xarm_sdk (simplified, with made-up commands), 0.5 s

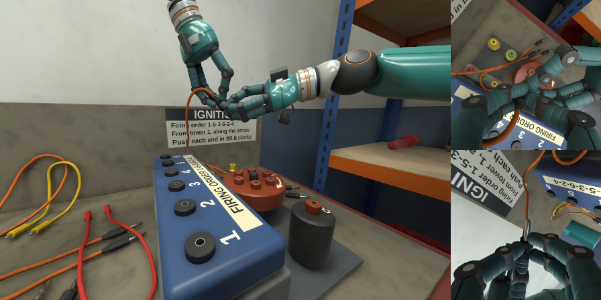R 568 -43 1090, 40 89 -22, -77 21 -60, 3, tips 0 -10 144, 12 10 146, -12 10 146. L 570 -22 1107, 10 -40 -91, -62 -74 26, 1, tips 0 7 142, 12 -6 145, -12 -17 147. Base. Head -4 13. Camera 201 -7 1071, 97 -7 -23, -7 -100 0
right.set_servo_cartesian([568.0, -42.6, 1090.2, -109.7, 50.4, -39.9])
right.set_gripper_position(21)
right.move_thumb(0.0, -10.2, 143.9)
right.move_index(11.5, 9.8, 145.8)
right.move_middle(-11.5, 10.5, 145.8)
left.set_servo_cartesian([570.2, -21.7, 1107.1, 164.0, -18.8, -34.9])
left.set_gripper_position(5)
left.move_thumb(0.0, 6.7, 142.3)
left.move_index(11.5, -5.7, 144.6)
left.move_middle(-11.5, -16.6, 146.6)
base.move(0.0, 0.0, 0.0)
head.move(-4.3, 13.4)

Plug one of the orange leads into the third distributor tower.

right.set_servo_cartesian([569.1, -41.6, 1090.7, -109.7, 50.4, -39.9])
right.set_gripper_position(77)
right.move_thumb(0.0, -14.0, 143.8)
right.move_index(11.5, 14.4, 146.1)
right.move_middle(-11.5, 15.3, 146.2)
left.set_servo_cartesian([568.5, -23.4, 1106.9, 163.8, -18.7, -35.1])
left.set_gripper_position(0)
left.move_thumb(0.0, -9.6, 133.5)
left.move_index(11.5, 7.9, 138.3)
left.move_middle(-11.5, 2.6, 138.6)
